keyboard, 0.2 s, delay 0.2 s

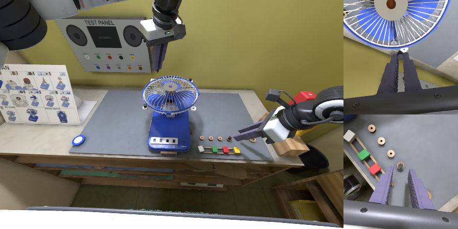R 278 405 241, -25 93 28, 74 0 67, 32. L -62 230 467, -23 93 29, -79 0 -61, 11. Camera 489, 0 76 65, 100 0 0

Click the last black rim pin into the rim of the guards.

L> a8 f15 w7 q1 x11
